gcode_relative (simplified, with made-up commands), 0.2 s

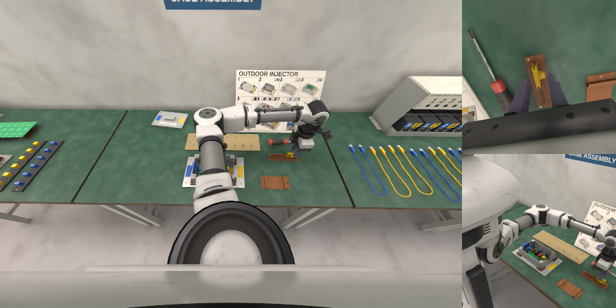R 657 -291 59, 1 -1 -100, -100 -1 -1, 30. Base. Head 0 55. Camera 242 0 630, 57 0 -82, 0 -100 0

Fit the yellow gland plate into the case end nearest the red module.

G91 G1 X-0.1 Y0.5 Z-8.8 A0.0 B0.1 C-0.9 S29.6
